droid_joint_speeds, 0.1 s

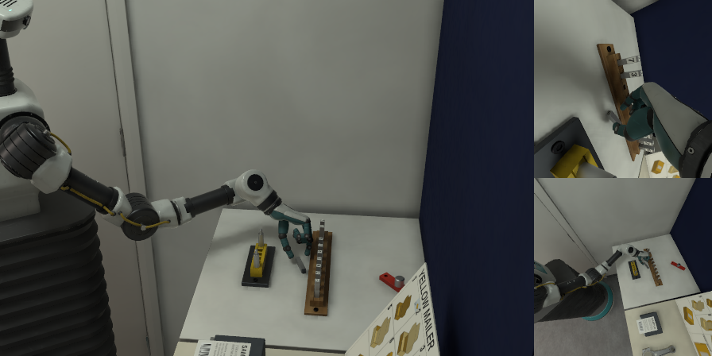R joints 39 -3 57 -40 -65 9, 631 -312 33, -10 -52 -85, 98 -19 0, 16, tips 15 25 125, 15 69 126, 7 43 74, -10 40 66, -21 39 60. Torso joints 375. Base. Camera -86 -1623 1081, 38 79 -48, 90 -44 -1

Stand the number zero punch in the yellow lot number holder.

[-0.03, 0.01, -0.12, -0.06, 0.10, 0.08, 0.92, 0.000, 0.030, 0.000, 0.001, -0.036, 0.000, 0.000, 0.000, 0.000, 0.000, 0.000, 0.000, 0.000, 0.000, 0.000, 0.000, 0.000, 0.000, 0.00]
